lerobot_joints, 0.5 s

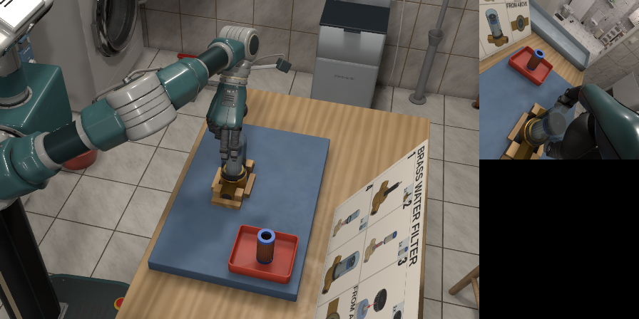R joints 120 -9 -111 69 -63 115 -17, 489 93 162, 0 0 -100, -8 -100 0, 56, tips 15 11 124, 24 82 125, 7 82 125, -10 42 56, -22 41 51. Torso joints 604. Camera 628 -849 1061, -9 70 -70, 99 15 1
{"j1.pos": 120.1, "j2.pos": -9.1, "j3.pos": -110.9, "j4.pos": 69.4, "j5.pos": -63.5, "j6.pos": 114.9, "j7.pos": -17.5, "grip.pos": 58, "thumb_x.pos": 14.8, "thumb_y.pos": 11.4, "thumb_z.pos": 124.4, "index_x.pos": 24.4, "index_y.pos": 81.9, "index_z.pos": 125.4, "middle_x.pos": 6.6, "middle_y.pos": 82.4, "middle_z.pos": 125.4, "ring_x.pos": -10.1, "ring_y.pos": 41.8, "ring_z.pos": 56.1, "little_x.pos": -21.8, "little_y.pos": 41.4, "little_z.pos": 51.0, "t1.pos": 604.3}

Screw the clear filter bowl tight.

{"j1.pos": 122.0, "j2.pos": 4.9, "j3.pos": -103.2, "j4.pos": 98.1, "j5.pos": -90.9, "j6.pos": 96.2, "j7.pos": -58.9, "grip.pos": 71, "thumb_x.pos": 14.8, "thumb_y.pos": 4.9, "thumb_z.pos": 124.4, "index_x.pos": 23.4, "index_y.pos": 88.3, "index_z.pos": 125.4, "middle_x.pos": 6.6, "middle_y.pos": 88.4, "middle_z.pos": 125.4, "ring_x.pos": -10.1, "ring_y.pos": 40.6, "ring_z.pos": 61.9, "little_x.pos": -21.0, "little_y.pos": 39.3, "little_z.pos": 56.4, "t1.pos": 603.9}
